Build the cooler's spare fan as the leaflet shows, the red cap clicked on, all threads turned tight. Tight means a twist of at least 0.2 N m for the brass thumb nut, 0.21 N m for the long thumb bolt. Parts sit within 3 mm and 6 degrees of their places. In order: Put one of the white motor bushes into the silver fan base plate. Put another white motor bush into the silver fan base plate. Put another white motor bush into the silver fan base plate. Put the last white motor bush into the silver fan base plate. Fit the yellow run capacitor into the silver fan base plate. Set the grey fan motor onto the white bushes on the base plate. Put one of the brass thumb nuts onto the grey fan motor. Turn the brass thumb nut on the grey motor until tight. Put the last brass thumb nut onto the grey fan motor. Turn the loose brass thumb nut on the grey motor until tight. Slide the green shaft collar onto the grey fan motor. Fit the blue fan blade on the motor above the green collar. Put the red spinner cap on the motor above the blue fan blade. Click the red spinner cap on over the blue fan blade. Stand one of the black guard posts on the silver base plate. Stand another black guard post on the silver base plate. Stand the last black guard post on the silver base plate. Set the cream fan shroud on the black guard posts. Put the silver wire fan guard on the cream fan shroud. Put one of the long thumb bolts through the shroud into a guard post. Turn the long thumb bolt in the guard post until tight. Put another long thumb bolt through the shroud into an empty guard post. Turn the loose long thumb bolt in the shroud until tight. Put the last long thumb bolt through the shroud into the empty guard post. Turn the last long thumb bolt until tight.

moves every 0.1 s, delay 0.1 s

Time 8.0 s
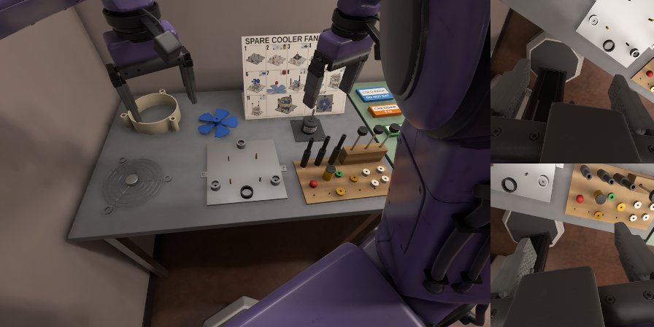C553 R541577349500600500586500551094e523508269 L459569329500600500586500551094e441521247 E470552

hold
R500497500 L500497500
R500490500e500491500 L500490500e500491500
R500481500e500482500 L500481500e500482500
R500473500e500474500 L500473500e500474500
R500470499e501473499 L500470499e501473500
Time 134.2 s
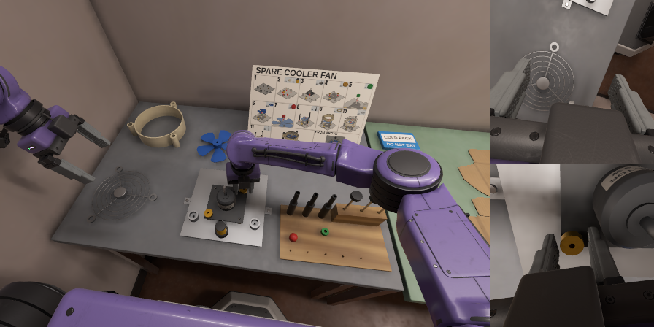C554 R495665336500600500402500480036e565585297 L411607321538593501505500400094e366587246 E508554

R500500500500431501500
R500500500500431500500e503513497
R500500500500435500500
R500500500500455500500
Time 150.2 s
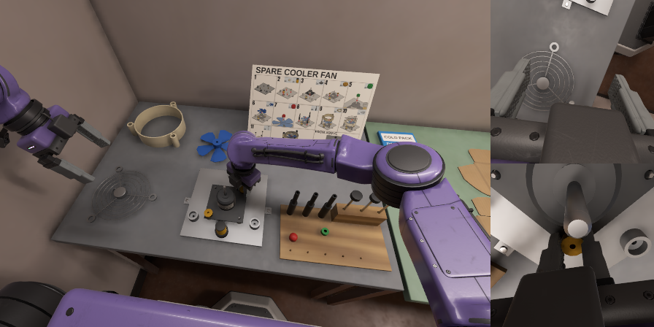C554 R495665336500600500432500574024e563581297 L411607321538593502505500400094e366587247 E508554

R500500500500570500500e491485502
R500500500500570500500
R500500500500570500500e491487501
R500500500500570500500
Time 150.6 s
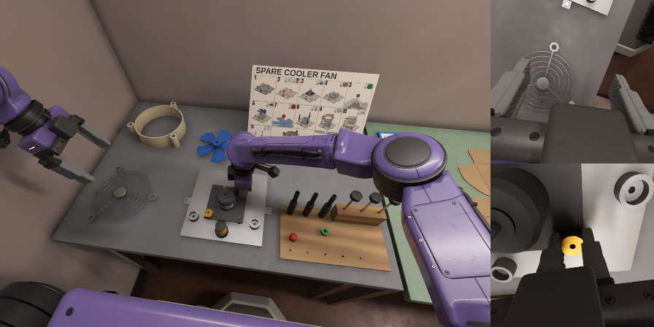C554 R495666336500600500512500599024e561576298 L411607321538593501505500400094e366587247 E508554

R500500500500570500500e490486500
R500500500500570500500
R500500500500570500500e488486499
R500500500500570500500
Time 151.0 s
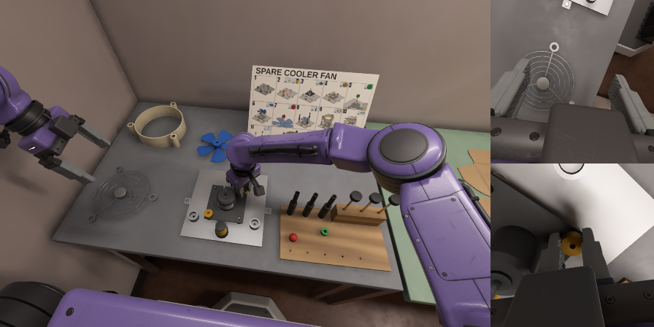C554 R495666336500600500583500556024e558570297 L411607321538593501505500400094e366587246 E508554

R500500500500569500500
R500500500500569500500e483484497
R500500500500569500500
R500500500500570500500e485487496
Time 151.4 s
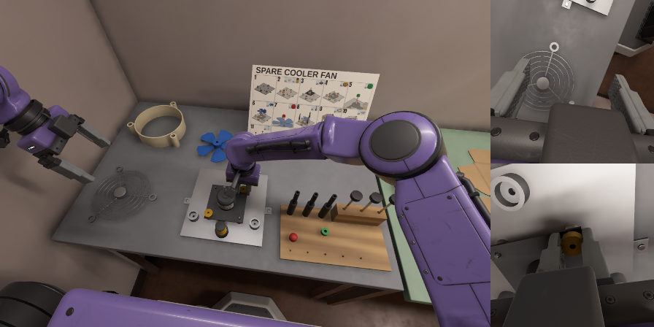C554 R495666336500600500596500473024e552564296 L411607321538593501505500400094e366587247 E508554

R500500500500570500500
R500500500500570500500
R500500500500566500500e481488494
R500500500500546500500
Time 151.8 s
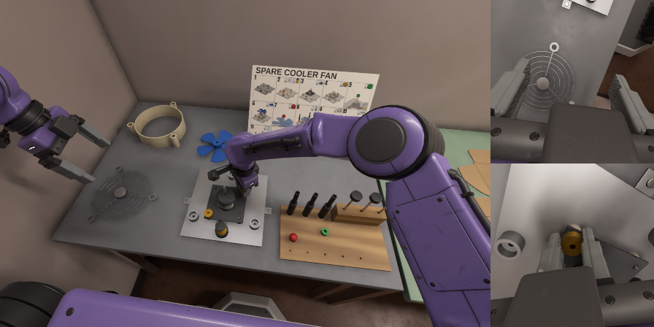C554 R495666336500600500542500409024e546559294 L411607321538593501505500400094e366587247 E508554

hold
hold
R500500500500502500500
hold
R500500500500501500512
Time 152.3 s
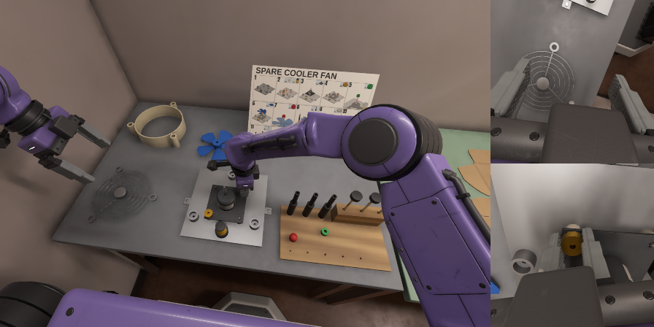C554 R495666336500600500515500401024e543557293 L411607321538593501505500400094e366587246 E508554

hold
hold
hold
R501498500
R502488499500497500500
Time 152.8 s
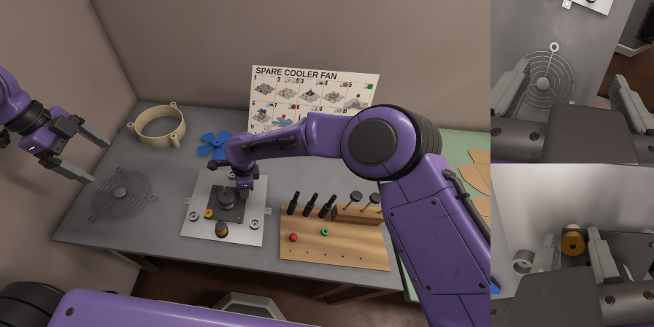C554 R495666336500600500514500401036e543557293 L411607321538593501505500400094e366587246 E508554

R505476497500493500500
R514465490500487500500
R525462480500482500500
R537470470500476500500e541463488
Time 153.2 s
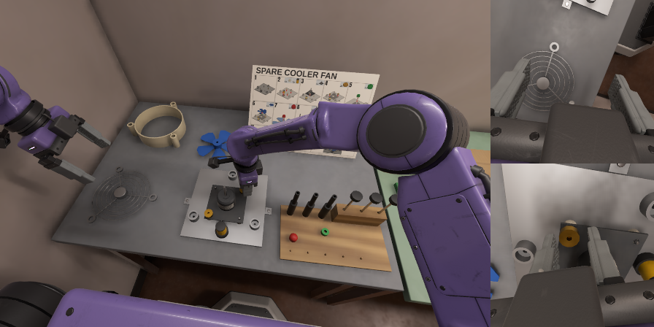C554 R498657334500600500524500403036e546551292 L411607321538593501505500400094e366587246 E508554

R546483464499472500500e547470488
R551497460499469500500e549480489
R552504460499467499500e547485488
R551508459499466499500e546489487
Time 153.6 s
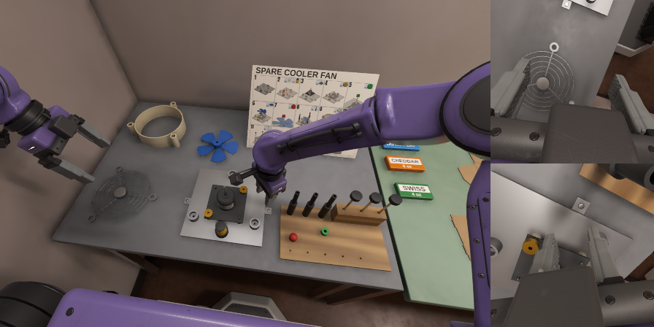C554 R513651322500600501555501417036e561539288 L411607321538593501505500400094e366587247 E508554

R552508460499465499500e546493486
R553509460499466500500e547495484
R555509462500466500500e548498481
R556510466500468500500e549501478
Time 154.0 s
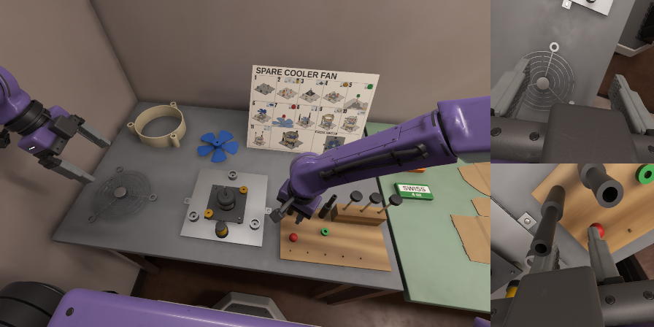C554 R532654308500600500585500447036e578535283 L411607321538593501505500400094e366587246 E508554

R557510474500471499500e549505475
R553513488499476499500e543512480
R545517501499481499500e534518488
R529522507499487499500e519519500
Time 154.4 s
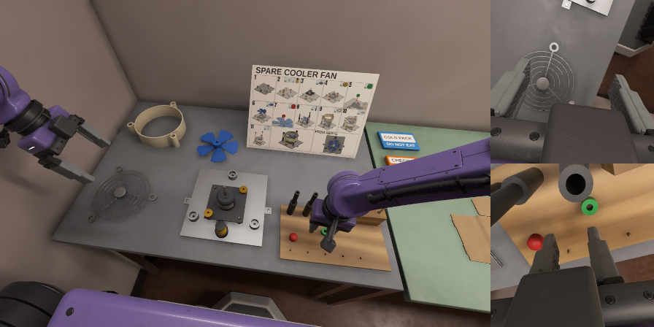C554 R551658300500600501598501479036e595537275 L411607321538593502505500400094e366587247 E508554

R515522506500492499500
R504516502
R501507501
hold
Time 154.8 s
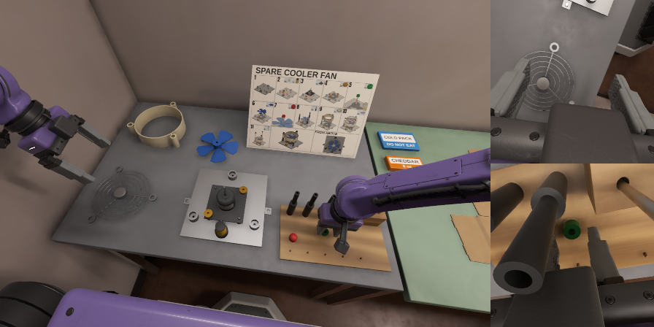C554 R557665302500600500599500488036e600543275 L411607321538593501505500400094e366587246 E508554

R501500500500500500500
hold
R500500500
hold
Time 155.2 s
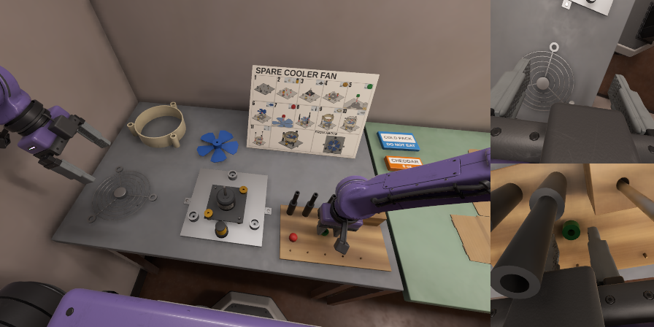C554 R557665302500600500599500488036e600543276 L411607321538593501505500400094e366587246 E508554

R499505499
R500511499
R500515499
R500513500
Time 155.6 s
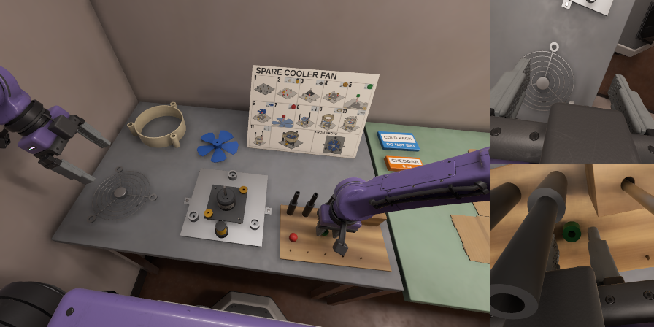C554 R557667302500600500599500488036e599544277 L411607321538593502505500400094e366587247 E508554

R500508500
hold
hold
R500500500500500500477
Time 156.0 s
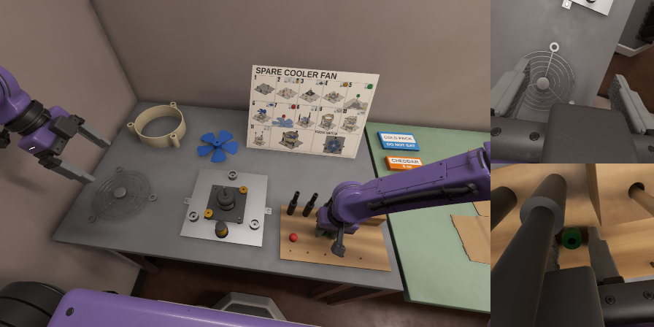C554 R557670302500600500599500488036e598546279 L411607321538593501505500400094e366587246 E508554

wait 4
R500500500500500500492
hold
hold
R495491496
R488482493500501500500e499488494
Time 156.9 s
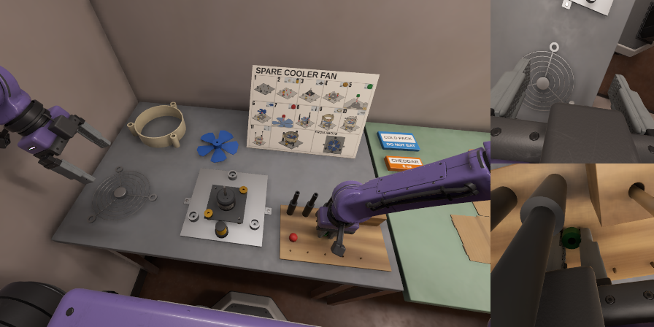C554 R557670302500600500599500488020e598546279 L411607321538593501505500400094e366587246 E508554

R473476488
R460477488500502500500
R449477496500503500500
R445476506499504500500e467490512
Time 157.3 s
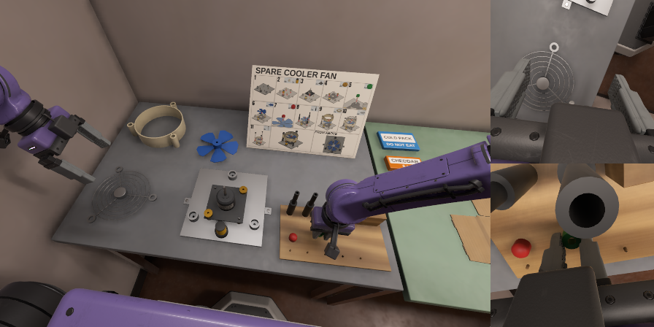C554 R549663299500600500599500487020e594541279 L411607321537593501505500400094e365587247 E508554

R444475516499504501500e469494511
R446475521500504501500e471497511
R447475524500504501500e468497510
R447475524500504500500e468499510
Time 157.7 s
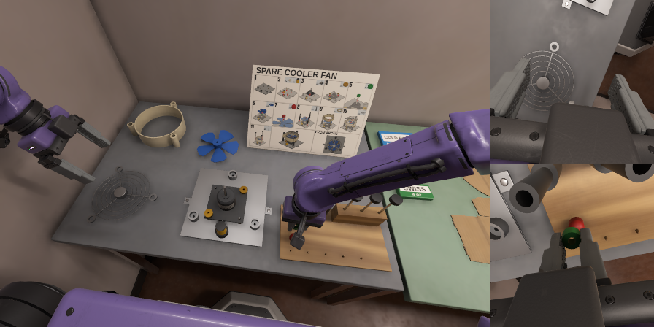C554 R530654302501600500598499482020e582537282 L411607321538593501505500400094e366587246 E508554

R446475524500504500500e467500509
R447474525501504500500e466502509
R447475525501504501500
R447475525500504501500
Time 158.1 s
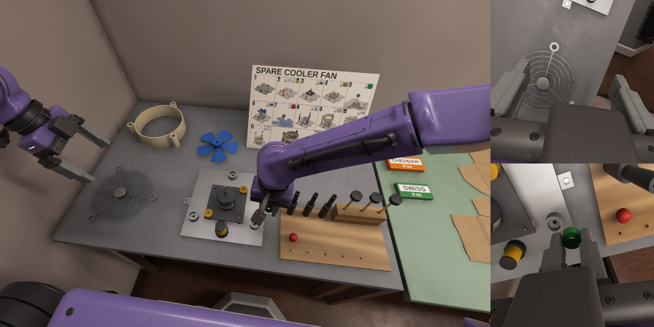C554 R510645311501600500597499477020e570537286 L411607321537593501505500400094e366587246 E508554

R447476524500504501500e462507506
R448478524500503500500e462511506
R454487521501502500500
R463497518
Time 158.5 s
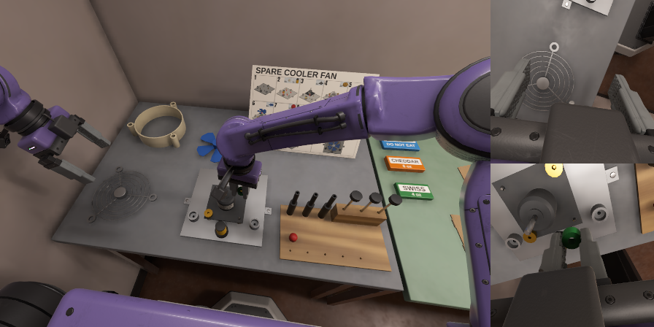C554 R491637319501600499596499472020e556539288 L411607321537593501505500400094e366587247 E508554

R478508511
R490513505
R499511501
hold
